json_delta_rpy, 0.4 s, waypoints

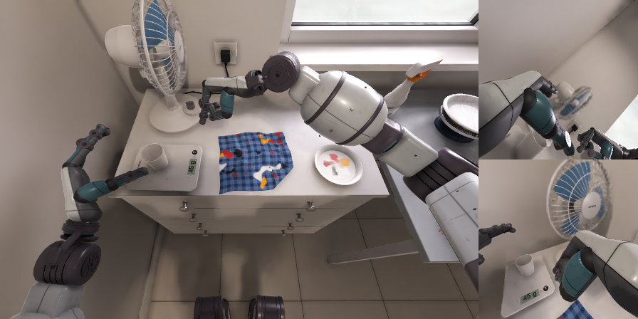R 620 101 139, -37 49 -79, 67 73 14, 0, tips 30 54 100, 26 60 154, 8 55 93. L 475 286 184, 74 -67 7, -62 -71 -32, 119, tips 21 13 152, 30 -130 154, 6 -130 154. Camera 218 0 575, 52 0 -86, 0 -100 0

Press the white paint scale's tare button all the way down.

{"right": {"position": {"x": 7.0, "y": -9.5, "z": 21.8}, "rotation": {"roll": 0.0, "pitch": 0.2, "yaw": 0.2}, "thumb": {"thumb_x": 0.1, "thumb_y": 1.1, "thumb_z": 0.1}, "index": {"index_x": -0.1, "index_y": 0.9, "index_z": 0.0}, "middle": {"middle_x": 0.1, "middle_y": -0.3, "middle_z": 0.6}}, "left": {"position": {"x": 0.1, "y": -0.2, "z": -0.2}}}
